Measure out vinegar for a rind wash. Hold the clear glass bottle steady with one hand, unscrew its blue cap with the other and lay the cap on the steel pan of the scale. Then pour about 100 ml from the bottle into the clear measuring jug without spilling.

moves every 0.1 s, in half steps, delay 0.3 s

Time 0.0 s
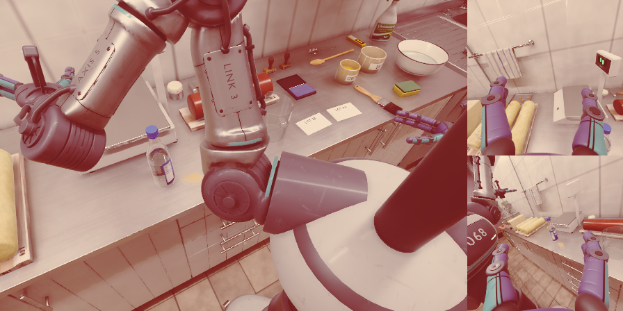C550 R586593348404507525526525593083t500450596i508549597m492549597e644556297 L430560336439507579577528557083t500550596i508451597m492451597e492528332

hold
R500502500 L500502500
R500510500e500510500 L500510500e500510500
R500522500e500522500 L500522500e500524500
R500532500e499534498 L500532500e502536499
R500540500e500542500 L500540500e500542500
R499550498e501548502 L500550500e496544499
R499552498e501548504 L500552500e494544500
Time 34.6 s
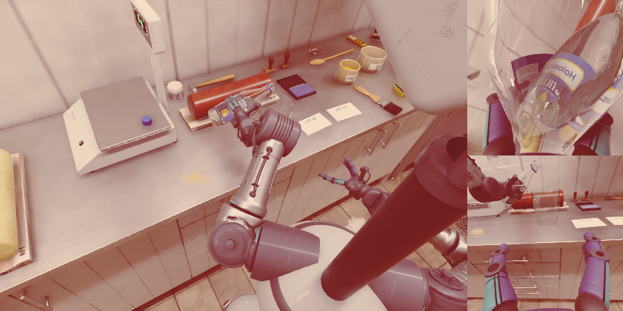C550 R578660373448517584585500553083t500450596i508549596m492549597e643654302 L504652434465509593549587510048t500535595i508476596m492475597e526607356

L490490495492498528500
L492488496492498528500e498498501
L495486497494498527500e496496501
L495486497496500526500t500461490i500534483m500534484e494496502
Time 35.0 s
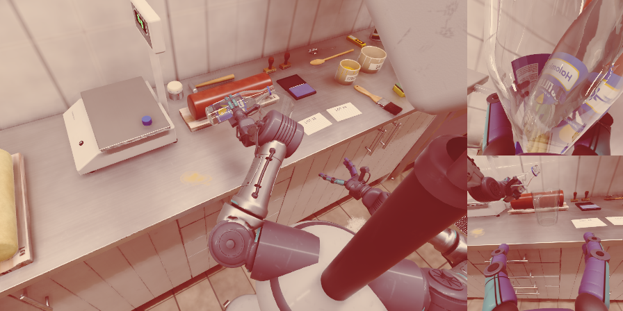C550 R578660373448517584585500553083t500450596i508549596m492549597e643654302 L502650433462507592533594507048t500535595i508476597m492475597e528608355

L497484499495500525500t500458485i500535484m500535485e494494500
L499484498494500521500e497492497
L499482498495500516500
L501484497496500514500
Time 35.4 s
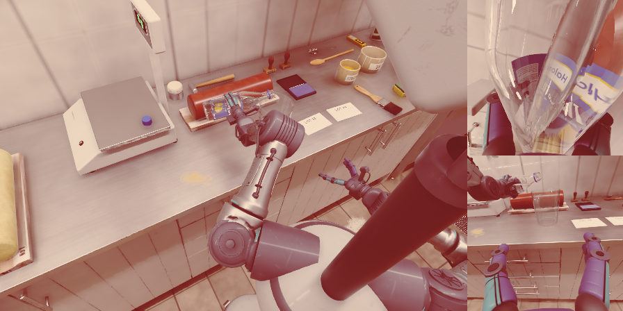C550 R578660373448517584585500553083t500450596i508549596m492549597e643654302 L501649433461503592516599503048t500535595i508476596m492475597e527607355

L502486499497500509500
L500490500498500507500
L499492498
hold
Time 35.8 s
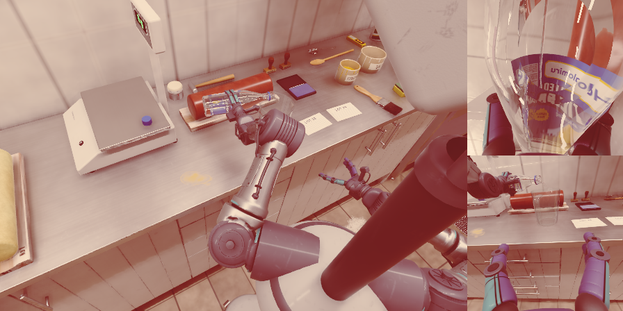C550 R578660373448517584585500553083t500450596i508549596m492549597e643654302 L501645432461501592501600500047t500534594i508476596m492475597e528606354

hold
hold
hold
hold
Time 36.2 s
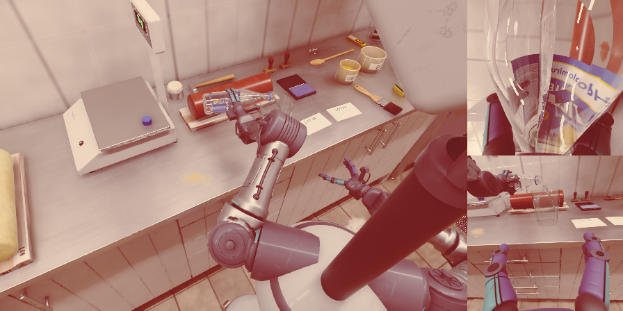C550 R578660373448517584585500553083t500450596i508549596m492549597e643655302 L501645432460500592499600499047t500534594i508476596m492475597e528606354

hold
hold
L499498498499500498500
hold
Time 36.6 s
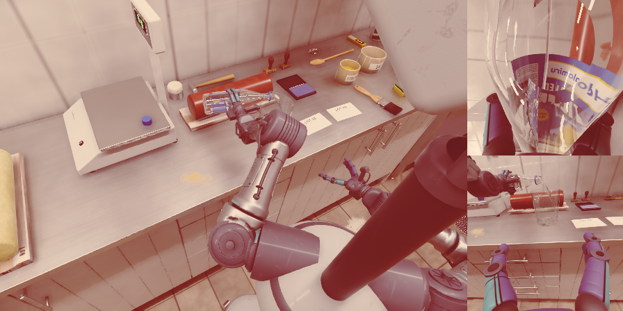C550 R578660373448517584585500553083t500450596i508549596m492549597e643655302 L501645432460500592499600499047t500534594i508476596m492475597e528606354

hold
hold
hold
hold
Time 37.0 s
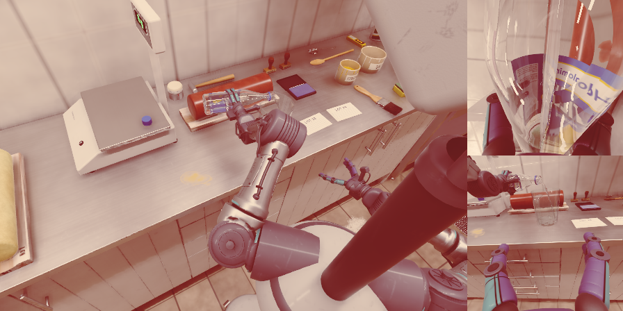C550 R578660373448517584585500553083t500450596i508549596m492549597e643655302 L501645432460500592500600499047t500534594i508476596m492475597e528606354

hold
hold
L500498500
L500502500503500495500
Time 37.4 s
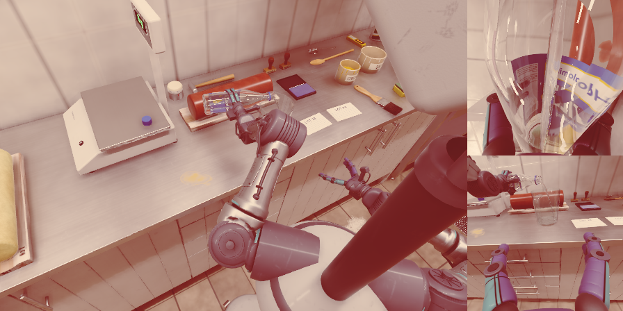C550 R578660373448517584585500553083t500450596i508549596m492549597e643655302 L501645432460500592500600499047t500534594i508476596m492475597e528606354

L499508498503500489500
L499514498502500480500
L501516497504500474500
L504514499505500469500
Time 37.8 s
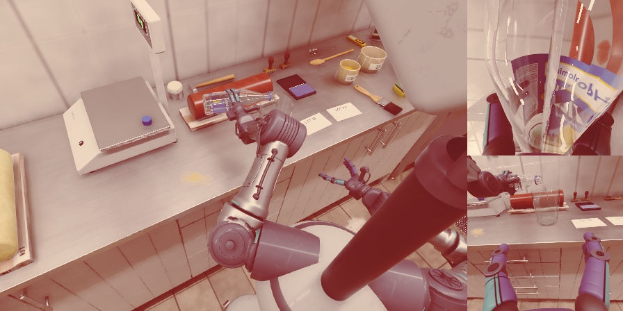C550 R578660373448517584585500553083t500450596i508549596m492549597e643654302 L501645433460500592501600500047t500534594i508476596m492475597e528606354

L504512501506500467500
L509508501508500464500
L511506501508500464500
L510506499507500462500
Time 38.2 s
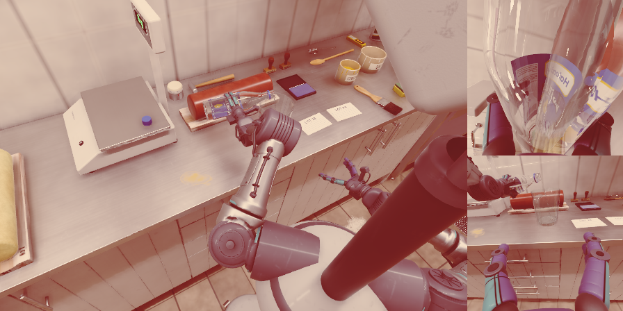C550 R578660373448517584585500553083t500450596i508549596m492549597e643654302 L501649433461505592521598504047t500534594i508476596m492475597e524606356

L506508494505502463500
L498510488505504463500
L490510482505504463500
L487512479505504463500
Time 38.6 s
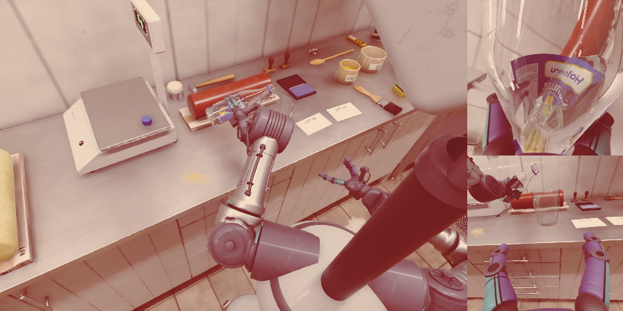C550 R578660373448517584585500553083t500450596i508549596m492549597e643655302 L503651433463509592544589509047t500534594i508476596m492475597e522606356

L485512478503504463500
L485512479503506463500
L485514479505506463500
L485514479505504463500
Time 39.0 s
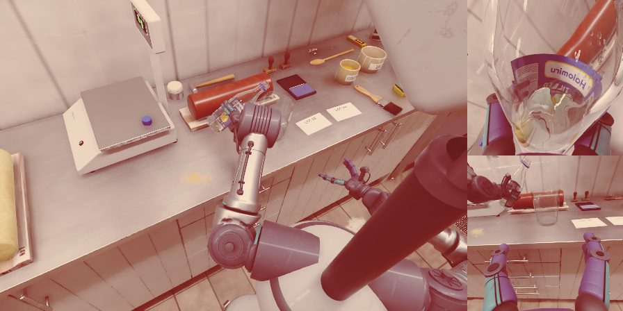C550 R578660373448517584585500553083t500450596i508549596m492549597e643654302 L501654430468515594567574511047t500534594i508476597m492475597e515603357

L485512479505504461500
L485512479505506461500
L483514480503506463500
L486516481503506463500
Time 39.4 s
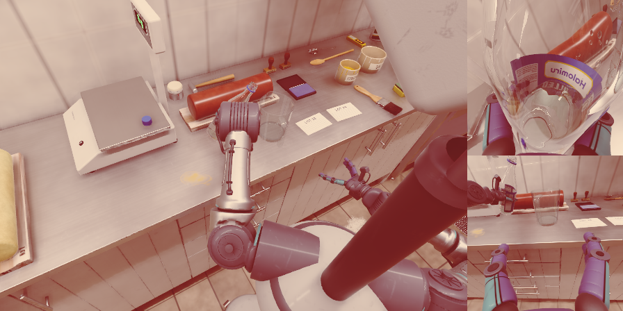C550 R578660373448517584585500553083t500450596i508549596m492549597e643655302 L498658426477519595585552510047t500534594i508476597m492475597e504601357

L488518481505504463500
L489520485505504463500
L490522488504504465500
L494524494501504477500
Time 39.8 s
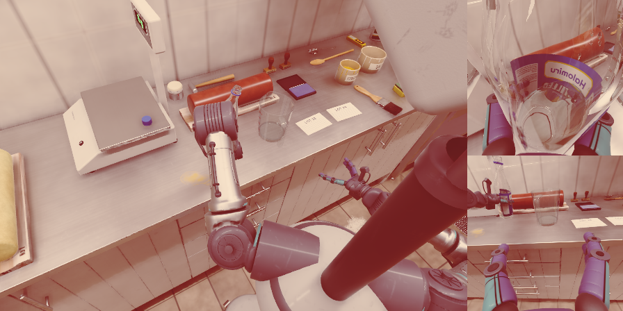C550 R578660373448517584585500553083t500450596i508549596m492549597e643654302 L495662421488521597597523508047t500534594i508476597m492475597e489604356

L499524496501502489500e494522508
L501516497e505514509
L501506497e504508505
L499502498e503502501
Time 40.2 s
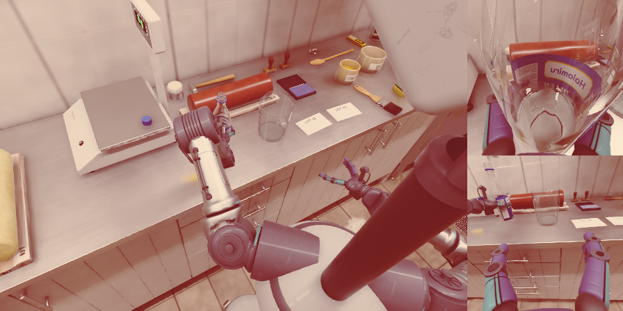C550 R578660373448517584585500553083t500450596i508549596m492549597e643654302 L493667419494520598600502505047t500534594i508476597m492475597e483609357

hold
hold
hold
hold
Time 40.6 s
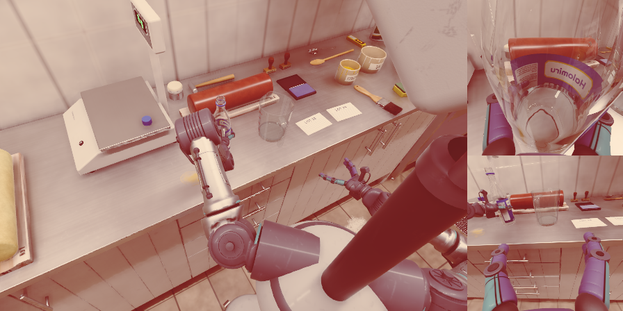C550 R578660373448517584585500553083t500450596i508549596m492549597e643655302 L494669419495520598600501505047t500534594i508476597m492475597e484610358

hold
Lt500464490i500532488m500532488
Lt500484499i500515498m500515498
Lt500501500i500500501m500500501
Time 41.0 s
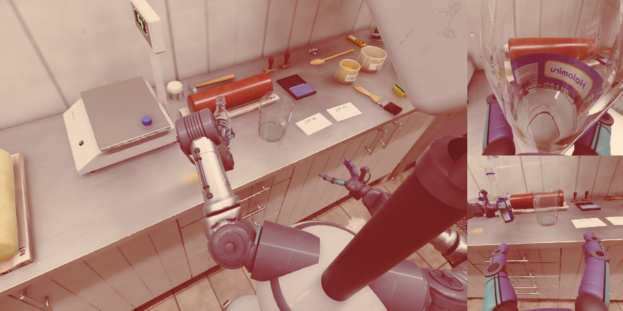C550 R578660373448517584585500553083t500450596i508549596m492549597e643654302 L494669419495520598600501505047t500534594i508476597m492474597e484610358

Lm500499500
L500502500i500500499
L500502500t500499500i500500499m500500499
Lt500500501i500499499m500499499
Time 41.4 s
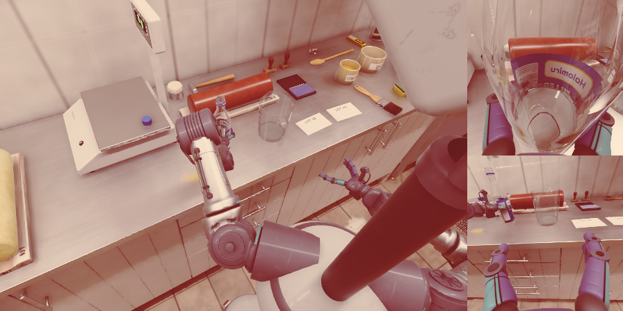C550 R578660373448517584585500553083t500450596i508549596m492549597e643654302 L494669419494520598600501505052t500537594i508474597m492473598e484610358

Lt500503501i500494500m500493500
Lt500506502i500487500m500488500
Lt500509501i500486500m500488500
Lt500510501i500488500m500489500
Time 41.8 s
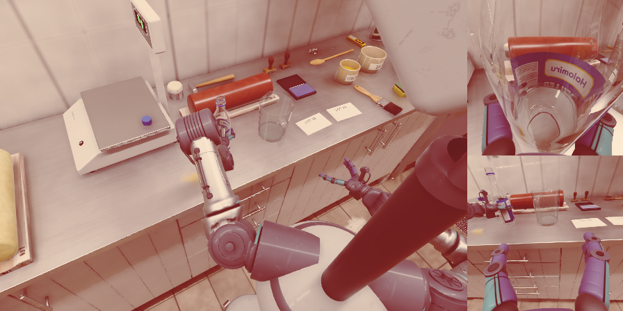C550 R578660373448517584585500553083t500450596i508549596m492549597e643654302 L494669419495520598600501505054t500538594i508473597m492472597e484610358

Lt500507500
Lt500502500
hold
Li500498500m500499500
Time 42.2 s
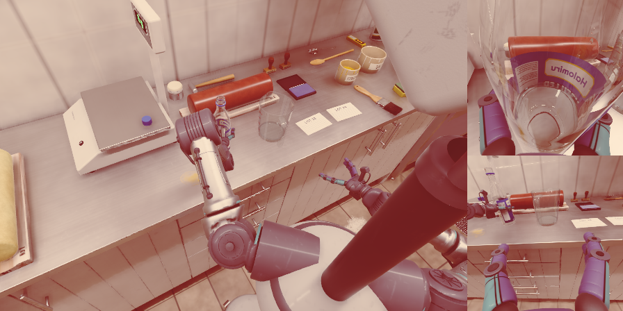C550 R578660373448517584585500553083t500450596i508549596m492549597e643654302 L494669419494520598600501505080t500549595i508458597m492458597e484610358

L500498494t500500501i500495500m500496500
L500496485t500499501m500496500
L501492468t500498502
L502490451t500500501m500499500
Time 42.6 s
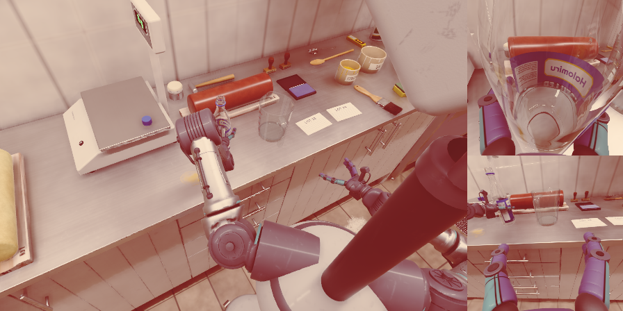C550 R578660373448517584585500553083t500450596i508549596m492549597e643654302 L494669419494520598600501505083t500550595i508455597m492455597e484610358

L502482441t500501500
L504474438
L503464442
L502456447
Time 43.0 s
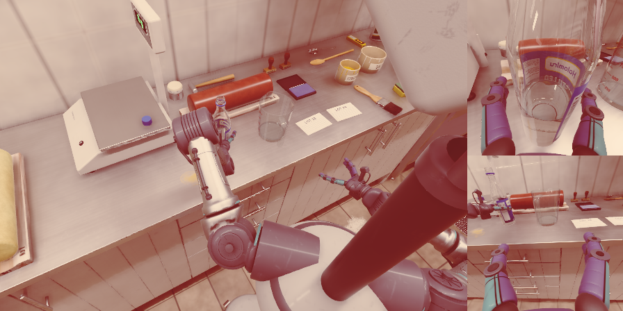C550 R578660373448517584585500553083t500450596i508549596m492549597e643654302 L494668413495520598600501505083t500549597i508451597m492451597e482607356

L502452453
L504454459
L504464472
L501478483
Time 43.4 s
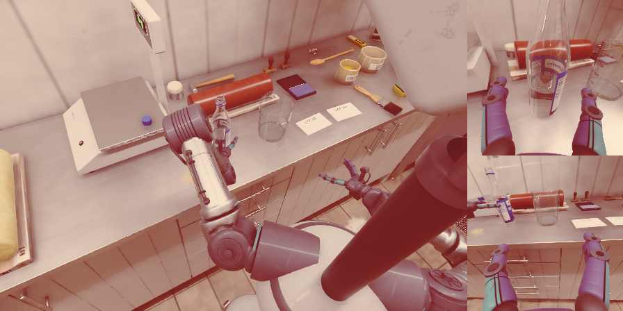C550 R578660373448517584585500553083t500450596i508549596m492549597e643654302 L495659399494520598600501505083t500550596i508451597m492451597e479597348

L500490494
L499496498
hold
hold
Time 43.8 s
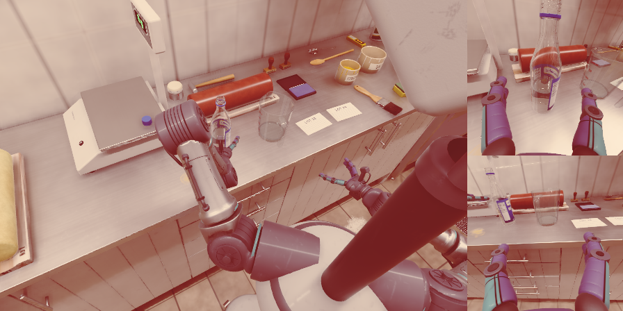C550 R578660373448517584585500553083t500450596i508549596m492549597e643654302 L495653394494520598600501505083t500550596i508451597m492451597e479593344

hold
hold
hold
hold
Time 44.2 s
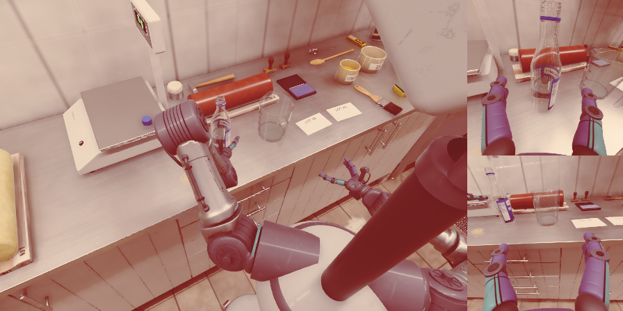C550 R578660373448517584585500553083t500450596i508549596m492549597e643654302 L495653394494520598600501505083t500550596i508451597m492451597e479592343

hold
hold
hold
hold
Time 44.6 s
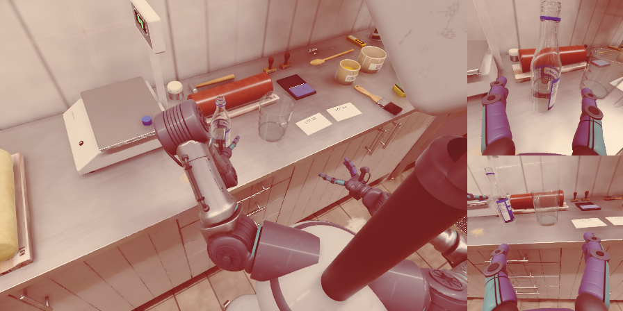C550 R578660373448517584585500553083t500450596i508549596m492549597e643654302 L495653394494520598600501505083t500550596i508451597m492451597e479592343

hold
hold
hold
hold
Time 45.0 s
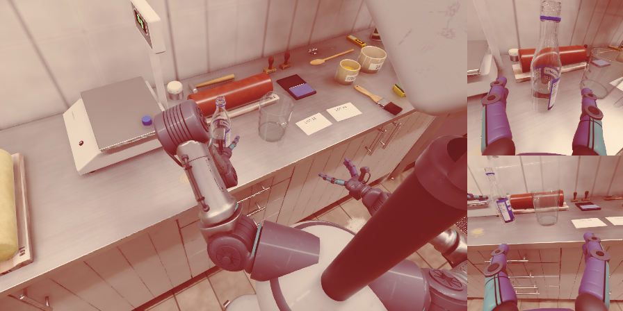C550 R578660373448517584585500553083t500450596i508549596m492549597e643654302 L495653394494520598600501505083t500550596i508451597m492451597e479592343

hold
hold
hold
hold
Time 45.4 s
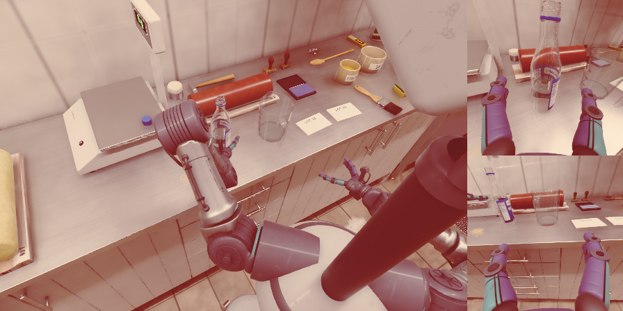C550 R578660373448517584585500553083t500450596i508549596m492549597e643654302 L495653394494520598600501505083t500550596i508451597m492451597e479592343

hold
hold
hold
hold
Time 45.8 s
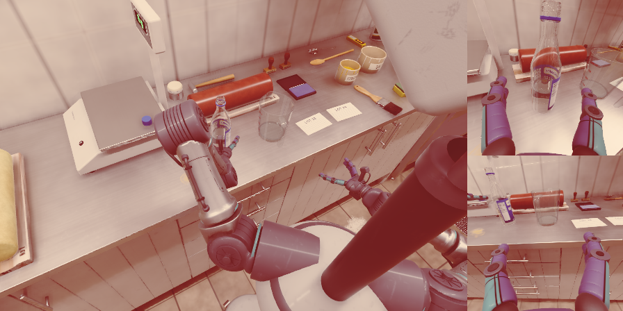C550 R578660373448517584585500553083t500450596i508549596m492549597e643654302 L495653394494520598600501505083t500550596i508451597m492451597e479592343

done
